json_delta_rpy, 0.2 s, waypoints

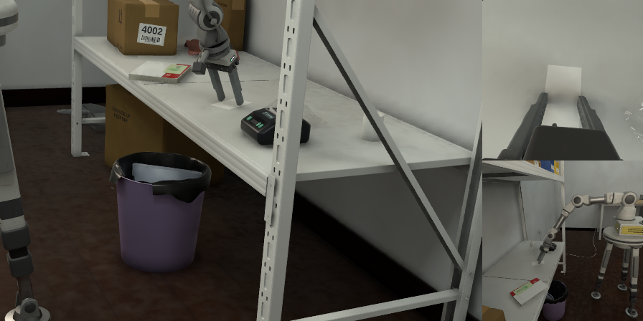R 692 133 454, 43 25 -87, 50 -86 0, 43. Camera -74 -1424 878, 44 84 -32, 90 -44 8

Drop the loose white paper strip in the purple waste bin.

{"arm": {"position": {"x": 0.0, "y": 0.5, "z": -4.4}, "rotation": {"roll": 0.0, "pitch": -0.1, "yaw": -0.1}, "grip": 0.36}}
